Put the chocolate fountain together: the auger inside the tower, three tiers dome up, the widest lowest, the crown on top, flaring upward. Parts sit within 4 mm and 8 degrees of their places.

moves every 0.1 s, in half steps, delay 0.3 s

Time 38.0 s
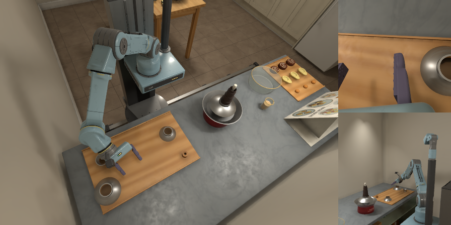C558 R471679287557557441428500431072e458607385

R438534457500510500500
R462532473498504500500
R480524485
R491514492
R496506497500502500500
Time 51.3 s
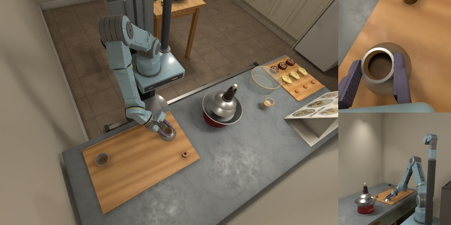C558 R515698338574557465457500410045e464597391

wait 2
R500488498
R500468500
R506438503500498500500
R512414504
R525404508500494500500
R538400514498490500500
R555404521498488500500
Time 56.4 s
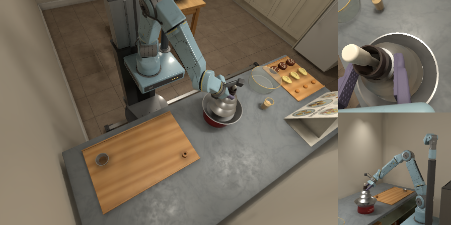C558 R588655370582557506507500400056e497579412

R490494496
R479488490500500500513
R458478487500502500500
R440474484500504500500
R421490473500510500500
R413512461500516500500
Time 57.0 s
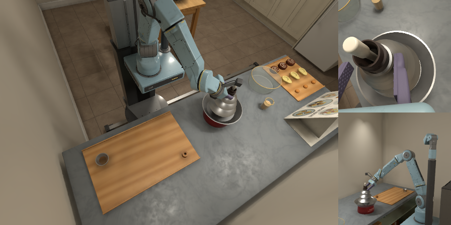C558 R584653369582557506507500400068e496579413

R406522456500520500500e459498501
R402522457500522500500
R402524455500522500500
R402526453500522500500
R402526455502522500500
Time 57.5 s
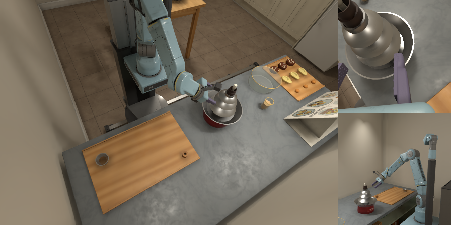C558 R562654360582557495494500400072e487576417

R402524455500522500500
R404524456500522500500
R402526455500522500500
R402526455500520500500e460514485
R402526455500520502500e458516483
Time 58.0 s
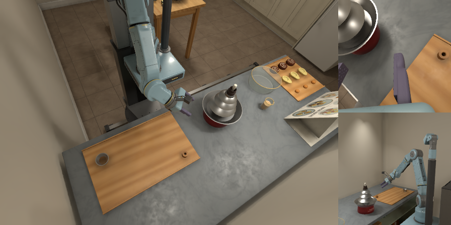C558 R535661347579557478474500404072e478577416

R402524455500522502500e460516483
R402524453500522500500
R400526455500522500500
R400524455500522500500
R400524455500522500500
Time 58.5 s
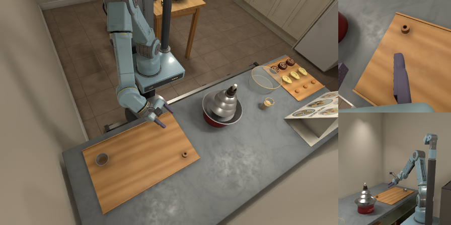C558 R509667335573557463455500411072e467581411

R400526455500522500500
R402526455500522500500
R402524457500522502500
R402524455500522502500e460532483
R398524455500522500500
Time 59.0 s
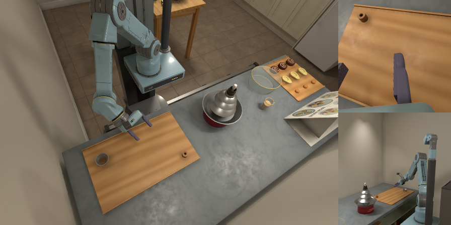C558 R481674322565557449438501422072e457587405

R400524457500522500500
R404526458500522500500
R408532458498518500500
R413540463498514500500
R438540473500510502500
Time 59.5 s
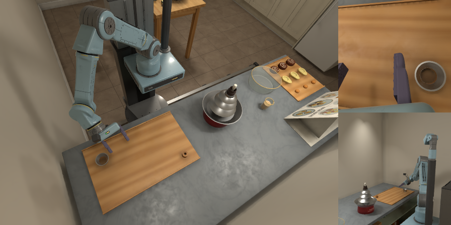C558 R457680311554557439425501434072e447596400

R462534484
R481522491
R489512494
hold
R498502500
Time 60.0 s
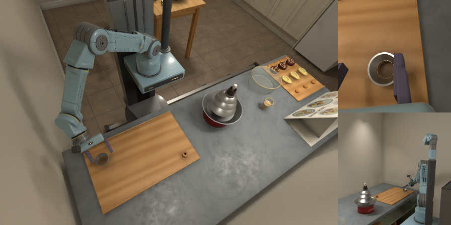C558 R437690302547557433418500443072e439608393

R500500500
hold
hold
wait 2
R502500500
hold
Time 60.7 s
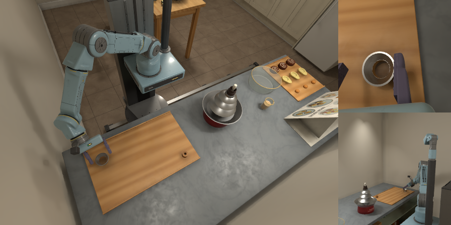C558 R436691301547557433418500443072e438610392

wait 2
R500512500
R500524498
R502534498
R506538499
R506528501
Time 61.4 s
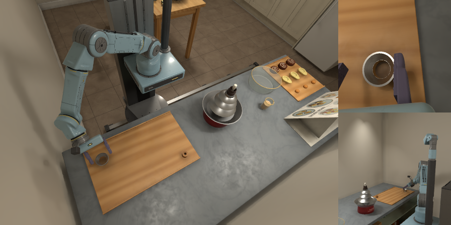C558 R436691302546557433418500443072e438610392

R506514503
R503506505
hold
hold
R500500500500500500460
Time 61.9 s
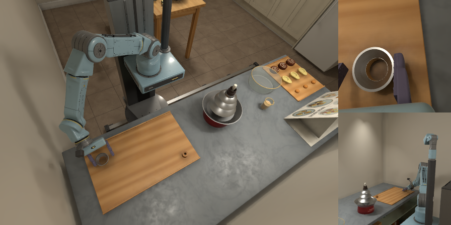C558 R438699301547557432418500443072e436614390

R500500500500500500460
R500500500500500500460
R500500500500500500460
R500500500500500500490
R500500500500500500490
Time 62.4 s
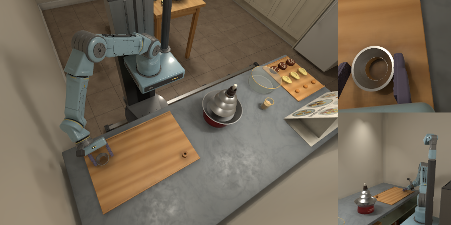C558 R438700302546557432418500443060e436614390

R500500500500500500490
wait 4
R500486500
R500468500
R506440503
R517416507500496500500
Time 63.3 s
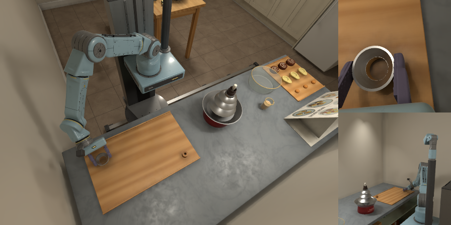C558 R438700302546557432418500443056e436614390

R540410517500492500500
R561418524500488500500
R578436531500484498500e535446536
R589450537500482498500e533452534
R597458540500480500500e538454531
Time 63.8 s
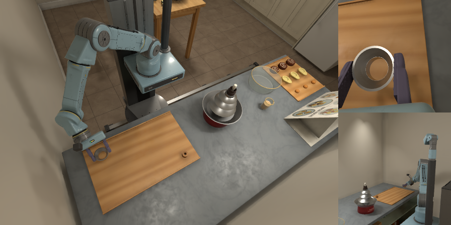C558 R440685303548557433419500442056e443603396

R601462541500478500500e540458529
R599464541500480500500e540464529
R599464541500480500500
R596464542500480500500
R596464542500478498500
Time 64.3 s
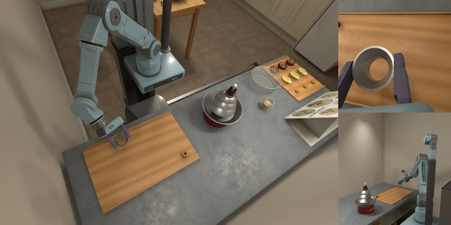C558 R466669314559557443430500428056e453589404

R597462540500478498500
R599462541500480500500
R597464540500480500500
R598464543500480500500
R595464540500480500500
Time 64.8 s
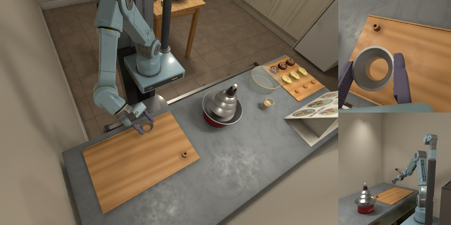C558 R493659326569557455445500416056e464581413

R596462542500480500500
R596462542500480500500
R596464542500480500500
R597464540500480500500e523490518
R595462540500480500500
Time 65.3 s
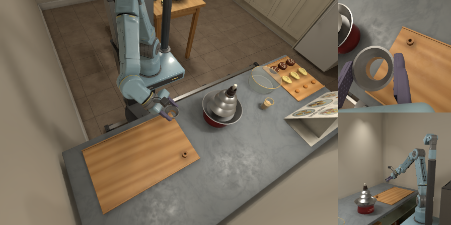C558 R519649337576557468462499408056e475575421

R592462542500480498500
R596464542500480498500
R597466540500480500500
R596468542500480500500
R596474542500482500500
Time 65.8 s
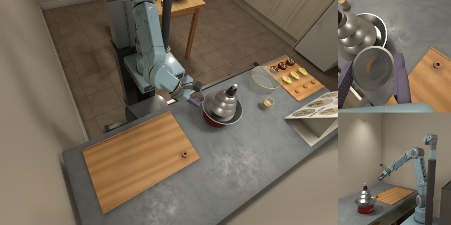C558 R545639349580557483480500402056e483572426

R598480543500482500500
R600488543500482500500
R593494540500484500500
R572500532500488500500
R549508522500492500500
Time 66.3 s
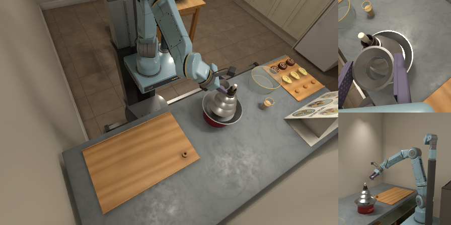C558 R572631361582557498497500400056e490572426

R524510512
R508510503
R500508500
hold
hold
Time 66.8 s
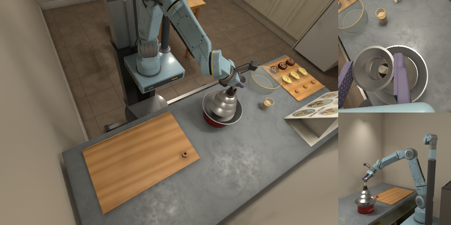C558 R588632369582558506507499400056e496574423

hold
R500514500
R500528500e495508481
R500536500
R498538500
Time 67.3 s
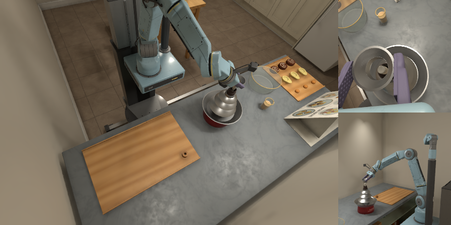C558 R589633369582558506507499400056e497574422

R500534502
R500528500502500500500
R498520500
R500514500
R500506500
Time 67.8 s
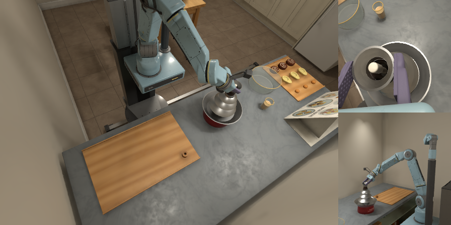C558 R589643369582557506507500400056e496576418

hold
hold
R500500500500500500514
hold
hold
hold
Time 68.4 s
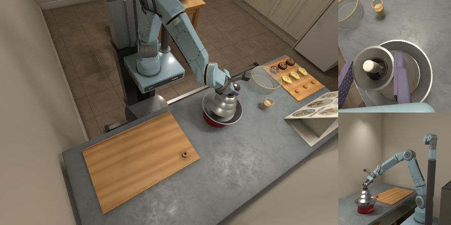C558 R589645369582557506507500400056e496577416

hold
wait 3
R490494496
R477484492
R455466489
R437448490
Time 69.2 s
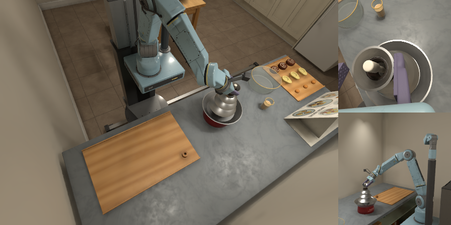C558 R589645369582557506507500400070e496577416

R428432492
R432426495
R446436495
R462456496
R478472496500500498500
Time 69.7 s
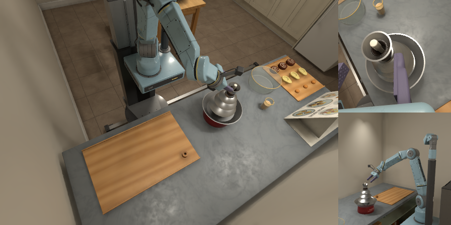C558 R578636366582558506507500400070e491573424

R488486500
hold
R500500500
hold
hold
